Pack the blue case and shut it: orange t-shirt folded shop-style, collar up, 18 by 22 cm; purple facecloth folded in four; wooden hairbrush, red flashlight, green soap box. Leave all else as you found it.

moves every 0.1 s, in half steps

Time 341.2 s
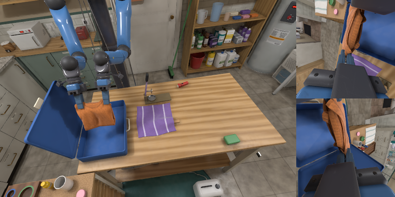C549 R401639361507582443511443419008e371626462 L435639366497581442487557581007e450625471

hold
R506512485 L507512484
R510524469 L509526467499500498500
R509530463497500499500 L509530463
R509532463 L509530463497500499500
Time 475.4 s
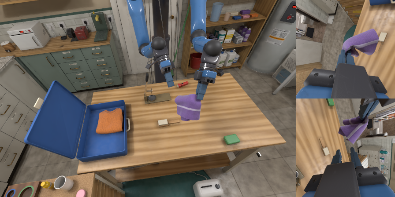C549 R526631383524568431502428430031e487633488 L555629356473574439478557579007e575609468

B501556500
B501553500
B500550500
B500547500
B500543500
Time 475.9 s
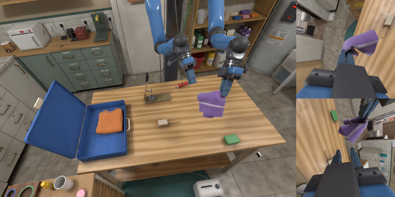C549 R555631386524568431502428430031e516633491 L583629359472574439478557579007e604609471

B501538500
B501533500
B500529500
B500525499
B500519500
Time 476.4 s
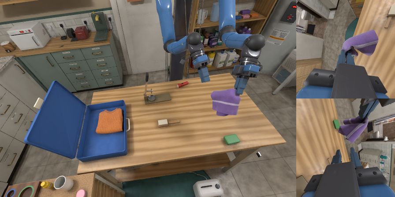C549 R571631388524568431502428430031e533633493 L599629361472574439478557579007e621609473

B500514500
B500509500
hold
hold
hold
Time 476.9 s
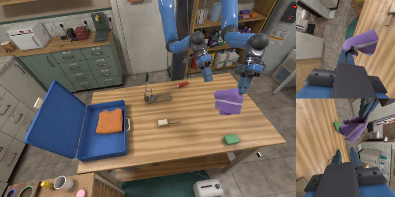C549 R574631388524568431502428430031e538633493 L603629361472574439478557579007e626609473

hold
hold
hold
hold
hold
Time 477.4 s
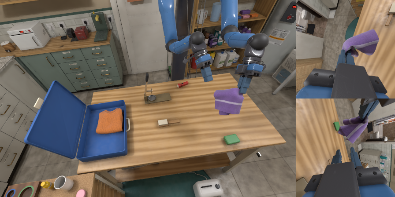C549 R574631388524568431502428430031e538633493 L602629361472574439478557579007e626609473

hold
hold
hold
hold
hold
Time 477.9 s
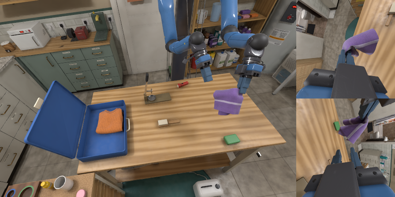C549 R574631388524568431502428430031e538633493 L602629361473574439478557579007e626609473

hold
hold
hold
hold
hold
R500508500e500508500 L500508500e500508500
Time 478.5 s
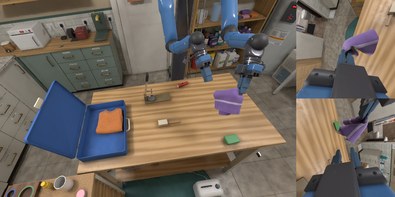C549 R574631388524568431502428430031e538633493 L602629361473574439478557579007e626609473

R500522500e500524500 L500522500e500524500
R500538500e500538500 L501538502e500538500
R500548500e499544503 L500548500e501544502
R500552500e498544505 L500552500e499544503
R500544500e499542503 L498544501e501542502
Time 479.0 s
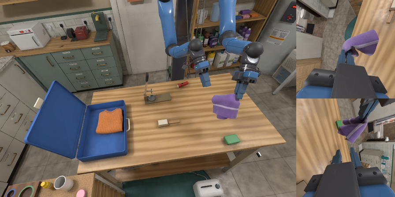C549 R574642388524568431502428430031e537643494 L602640361473574439478557579007e626619474

R499540503e500540500 L499540503e500540500
R499536503e500540500 L499534503e499538498
R501524502e502536495 L501522502e500534496
hold
L500500500
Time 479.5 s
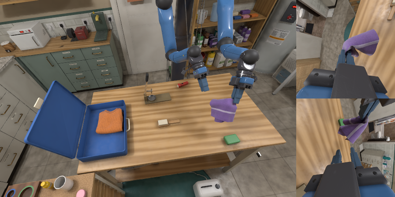C549 R574650388524568431502428430031e538652493 L602647361473574439478557579007e626629473

hold
hold
hold
L500500500
hold
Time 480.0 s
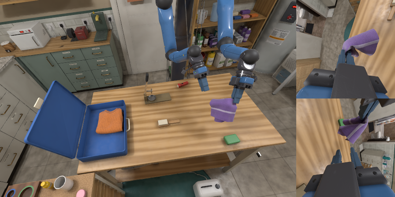C549 R574650388524568431502428430031e538652493 L602647361473574439478557579007e626628473

hold
hold
hold
hold
hold
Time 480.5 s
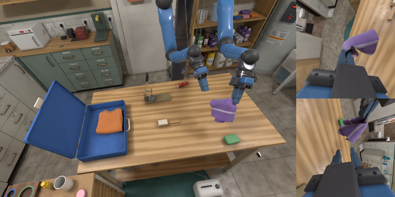C549 R574650388524568431502428430031e538652493 L602647361473574439478557579007e626628473

R497500502500500500497 L500502504
R485506511505500502497 L509516525502500499500
R473512517511500503500 L519532546505500497500
R469514522514498504500 L523536553505500497500
R469514522515498503500 L521536553504500495500
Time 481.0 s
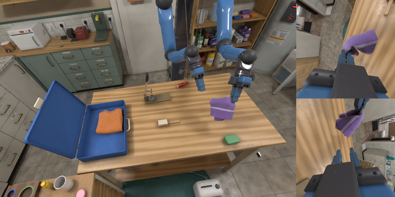C549 R569652391523573436504433426028e536652494 L606653369474576440478556580007e627635480

R471514521515500503500 L521536553504502495500
R471514518514500504500 L520536551505502497500
R473514517514498504500 L519538549505500497500
R476512518514498504497 L516536548505500497500
R480512518514500504500 L513534548507500496500
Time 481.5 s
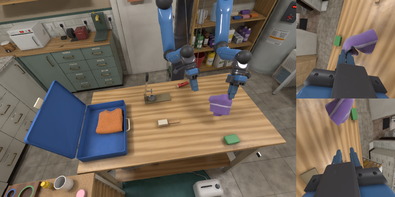C549 R561656397521582446506444417028e534652493 L611663383476579443480553582007e629645492

R482512517515500503500 L513534548506500494500
R485514513515498503500 L513534548504500495500
R488512511514498504500 L512534546505500497500
R494512510511500503500 L511534544507500496500
R498512508508500502500 L510534542506500494500
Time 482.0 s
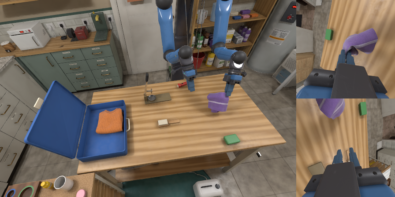C549 R558660400519588457508455411025e533651491 L614673396480582447482550585007e630651503

R498512508508500502500 L510532542506500494500
R498512508506500503500 L508530543506500494500
R499512507506500503500 L507532544506500494500
R499512507505500502500 L506534543506500494500
R499510507505500502500 L504534544506498494500
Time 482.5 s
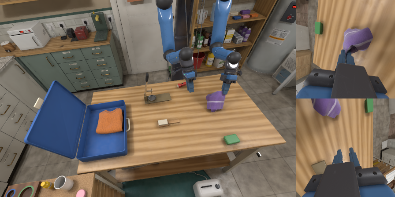C549 R557663402517591463510461408025e533651491 L617682408485586451484547587007e630655513

R499512507505500502500 L504532544508498493500
R500510504505500502500 L504532544508500493500
R500510504505500502500 L503532542506500494500
R501510506504500503500 L504534539506500494500
R499512507505500504500 L504532539506500494500
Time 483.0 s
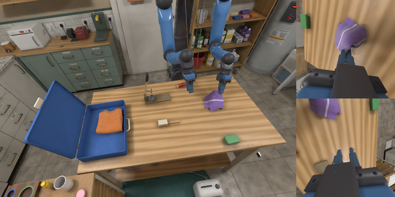C549 R557666404516593467510466407025e534651491 L618691420490589455485543589007e631658523

R500512504506500503500 L503530537506498494500
R500510504505500502500 L502530536506498494500
R500510504505500502500 L502530536506500494500
R502512503505500502500 L502530536504500495500
R502510503505500502500 L501530534504500495500
